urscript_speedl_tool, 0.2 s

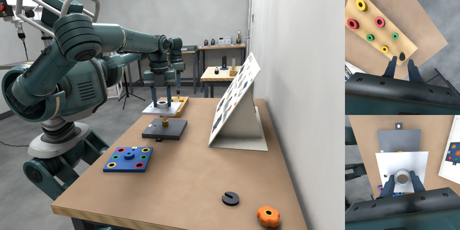R -56 259 778, -1 100 0, 100 1 -6, 41. L 7 288 1154, 0 100 0, -25 0 97, 30. Base. Camera 395, -3 37 93, 100 7 0

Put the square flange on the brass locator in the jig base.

speedl(in_tool([0.150, -0.001, 0.034, 0.00, 0.00, 0.02]), a=5) # right
rq_move(184) # right
speedl(in_tool([0.000, 0.000, 0.000, 0.00, 0.00, 0.00]), a=5) # left
rq_move(185) # left
set_base([0.000, 0.000, 0.00])
